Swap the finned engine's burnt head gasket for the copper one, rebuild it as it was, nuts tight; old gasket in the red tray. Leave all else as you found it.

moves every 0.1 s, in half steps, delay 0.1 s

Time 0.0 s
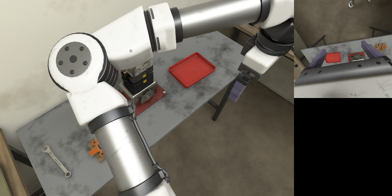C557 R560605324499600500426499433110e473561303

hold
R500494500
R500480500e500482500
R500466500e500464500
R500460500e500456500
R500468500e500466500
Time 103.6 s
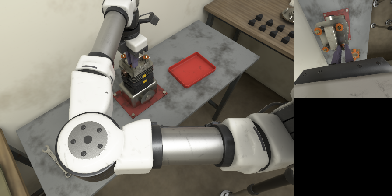C557 R485626365500600500575500434012e477574274

R500500500501384498500
R500500500500384497500
R500500500500384497500
R500500500501386498500e503488500
R500500500500386500500
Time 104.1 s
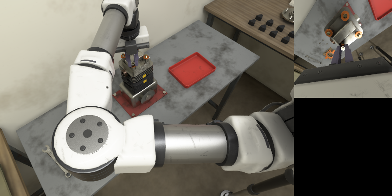C557 R485626365500600500592500538012e478568274

R500500500501384498500
R500500500501384498500
R500498500501384498500
R500498500500384497500
R500498500500384497500
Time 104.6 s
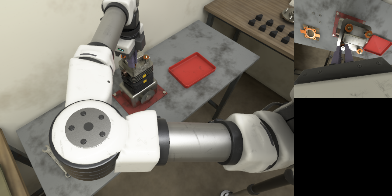C557 R485626365500600501517499599012e479563274

R499498502498386499500
R499498502500386500500e507474503
R499498502500392500500
R499498502500428500500
hold
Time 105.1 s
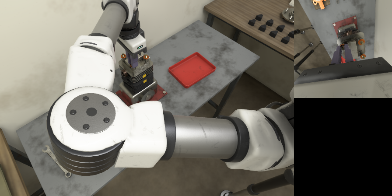C557 R485626364500600500429500570012e481557275

hold
hold
R499498502502500501510
R499498502502500501509
hold
hold
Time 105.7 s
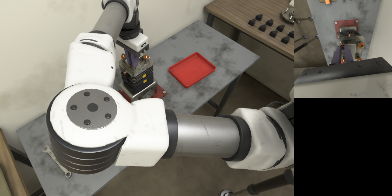C557 R485626364500600500425500566012e481556274

R500500500
hold
R500500500500524500500
R500500500500568500500
R500500500500602500500
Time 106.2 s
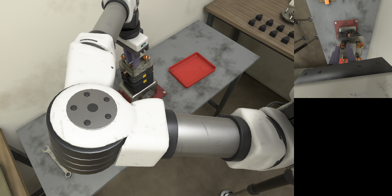C557 R485626365500600500432500574021e481558274

R501502498499614502500
R500502500499614502500e492532501
R500500500499616502500
R500500500500616500500
R500500500500616500500
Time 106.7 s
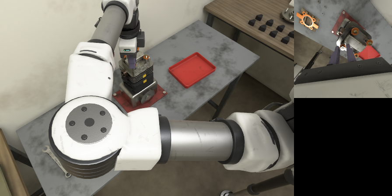C557 R485626365500600500515500599021e479564274

R500500500499614502500
R500500500500614503500
R500500500502616501500
R500500500500616500500
R500500500499616502500
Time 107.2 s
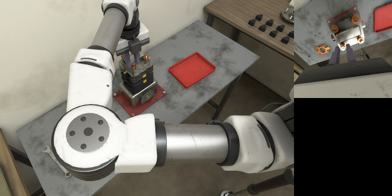C557 R485626365500600501591500541021e478569274

R500502500499616502500
R500502500499616502500
R500500500500614500500
R500498500500614500500
R500500500500616500500
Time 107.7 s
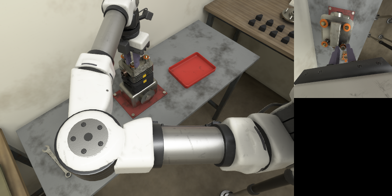C557 R485626365500600500583500444021e477573274

R500500500500616503500
R500500500500616503500e497522503
R500500500499616502500
R500502500499616502500
R500502500500614500500
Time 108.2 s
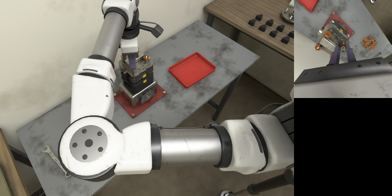C557 R485626365500600500487500401021e477578275

R501500498500614500500
R500500500499616502500
R500500500500616503500
R500500500499592502479
R500500500500548500500
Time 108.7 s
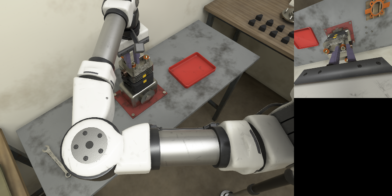C557 R485626365500600500414500449021e477580275

R500500500500514500500
hold
hold
hold
hold
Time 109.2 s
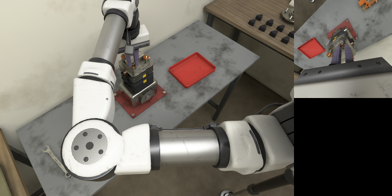C557 R485626365500600500405500468012e477580275

hold
R500500500500476500500
R500500500500434500500
R500500500500400500500
R500498500501386498500
R500498500501384498500e501494498
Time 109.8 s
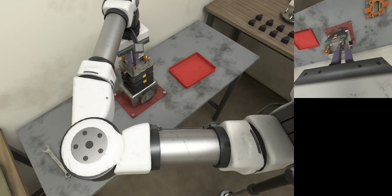C557 R485626365500600500424500435012e477579275

R500500500501384498500
R500500500501384498500
R500500500501384498500
R500498500501386498500
R500498500501386498500
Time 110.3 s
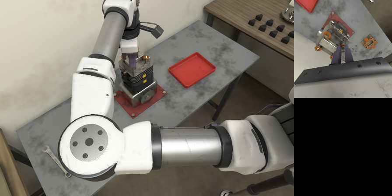C557 R485626365499600500515500401012e477576275

R500498500501384498500e500494497
R500498500501384498500
R500498500501384498500
R500498500501384498500
R500498500501384498500
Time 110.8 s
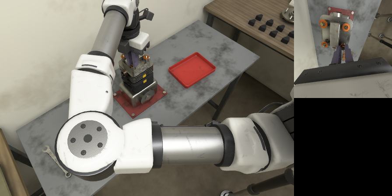C557 R485626365500600500592500460012e477573274

R500498500501384498500
R500498500501386498500
R500498500501386498500
R500498500501384498500
R500498500500384500500
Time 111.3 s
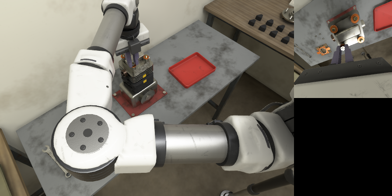C557 R485626365500600500577500564012e478567274

R500498500498384499500
R500498500500384497500e504482501
R500498500501384498500
R500498500501386498500
R500498500500386500500
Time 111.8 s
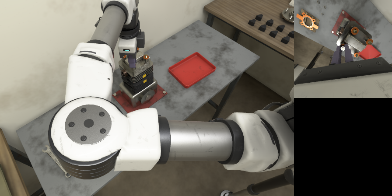C557 R485626365500600500487500599012e480561274

R499498502500384500500
R499498502500408500510
R499498502501452498509
R500498500500486500500
hold
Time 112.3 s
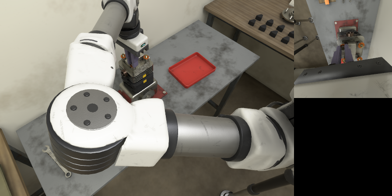C557 R485626364500600500425500566012e481556274

hold
hold
hold
hold
R500500500500522500500
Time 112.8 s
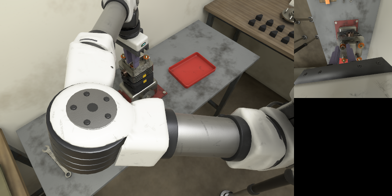C557 R485625365500600500425500566021e481556274

R500502500500564500500e493524499
R500502500500596500500
R500502500500608500500
R500500500499608502500
R500500500500608503500
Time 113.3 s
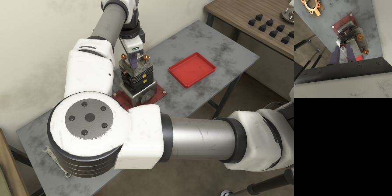C557 R485625365500600500481500598021e480562274

R500500500502610501500
R500500500500610500500
R500500500499610502500
R500500500499608502500
R500500500499608502500e494528501
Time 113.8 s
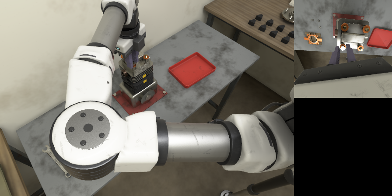C557 R485625365500600500569500572021e478567274

R500500500500608500500
R500500500500610500500
R500500500500610500500
R500500500500610503500
R500500500500608503500
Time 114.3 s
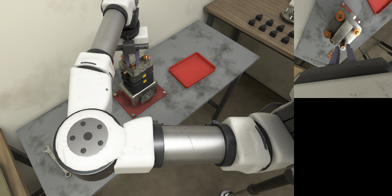C557 R485625365500600500600500495021e478572274

R500500500499608502500
R500500500500608500500
R500502500500610500500
R498502499500610500500
R500500500499610502500
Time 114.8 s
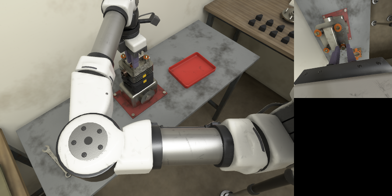C557 R485625365500600500555500416021e477575274

R500500500500608503500
R500500500499586502500
R500500500500546500500
hold
hold
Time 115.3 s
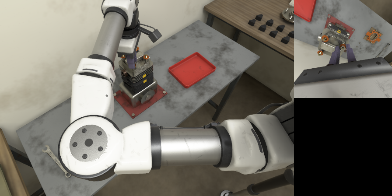C557 R485625365500600500480500402021e477577275

hold
R500500500500500500479
hold
hold
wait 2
R500500500
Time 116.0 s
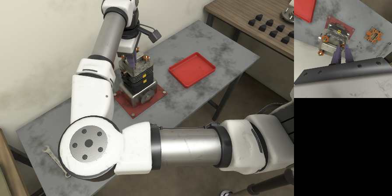C557 R485625365500600500480500402012e477577275

R500500500500476500500
R500500500500434500500
R500500500500402500500e500496500
R500500500501390498500
R500498500501388498500
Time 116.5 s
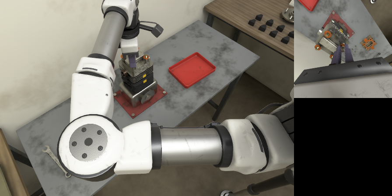C557 R485625365500600500527500404012e477576275

R500498500501388498500
R500498500501388498500
R500498500501388498500
R500498500501388498500
R500498500501388498500
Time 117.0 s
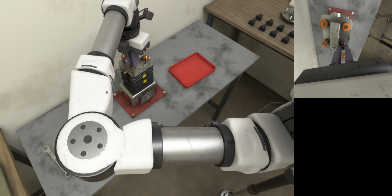C557 R485625365500600500595500469012e477572274

R500498500501388498500
R500498500500388497500
R500498500500388497500
R500498500500388500500
R500498500500388500500
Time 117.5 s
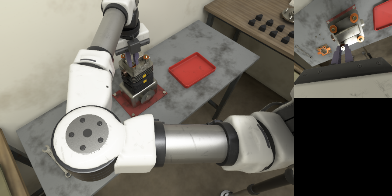C557 R485625365500600500585500553012e478568274

R500498500501388498500
R500496500501388498500e504484501
R500496500501388498500
R500496500501388498500
R500496500501388498500
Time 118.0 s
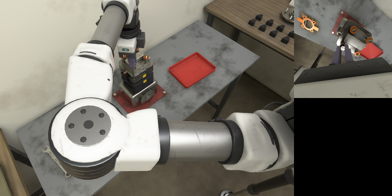C557 R485625365500600500493500600012e480562274

R500496500500386500500
R500500500498386499500
R502500501500412497500
R500500500501454498500
hold
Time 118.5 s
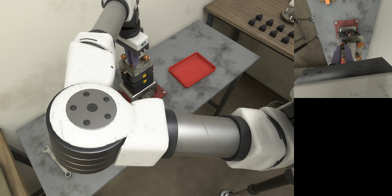C557 R485625365500600500419500559012e481556274

R500500500500498500500
hold
hold
R500486500
R495474496500504500500
